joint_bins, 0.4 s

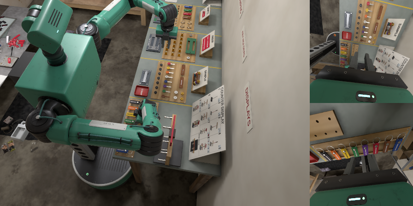R joints 88 -1 -130 101 108 -49 -93, 333 51 116, -38 -1 -92, 1 -100 1, 38. L joints 88 74 -70 121 98 -105 -41, 456 377 460, 0 0 -100, 100 0 0, 21. Torso joints 829. Base. Camera 538 -515 1299, -8 51 -85, 99 17 1

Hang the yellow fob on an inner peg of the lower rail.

128 126 128 128 128 128 131 89 128 131 129 130 129 129 126 48 128 114 156 128
